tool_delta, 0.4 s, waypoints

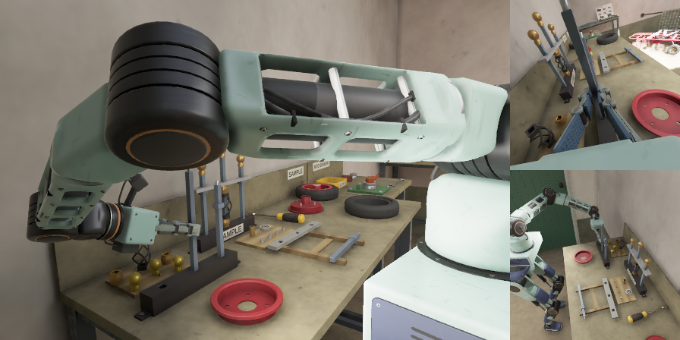R -153 231 692, 55 34 76, 81 0 -59, 11. Base. Camera 369, 0 15 99, 100 3 0

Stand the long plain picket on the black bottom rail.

R495500502500500500489 B500500500
